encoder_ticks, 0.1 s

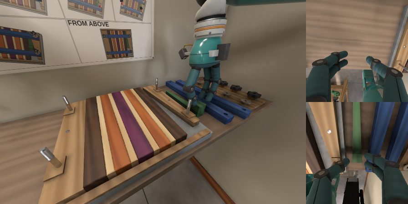R joints 66 69 -58 117 -92 94 -41, 373 -251 60, -14 -4 -99, 21 -98 1, 35, tips 0 -27 146, 12 26 147, -12 26 147. L joints 125 85 -121 127 -77 64 -28, 363 276 131, 1 -1 -100, 10 -99 1, 44, tips 0 31 145, 12 -30 147, -12 -30 146. Torso joints 477. Base. Head -22 33. Camera 191 -33 210, 78 -31 -55, -37 -93 0
2798,2831,1392,3375,1003,3117,1585,35,0,-27,146,12,26,147,-12,26,147,3468,3010,672,3491,1169,2772,1732,44,0,31,145,12,-30,147,-12,-30,146,477,0,0,2048,1799,2426

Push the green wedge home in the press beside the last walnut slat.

2783,2823,1382,3368,981,3102,1581,36,0,-27,146,12,25,147,-12,25,147,3468,3010,672,3491,1169,2772,1732,44,0,31,145,12,-30,147,-12,-30,146,477,0,0,2048,1799,2426
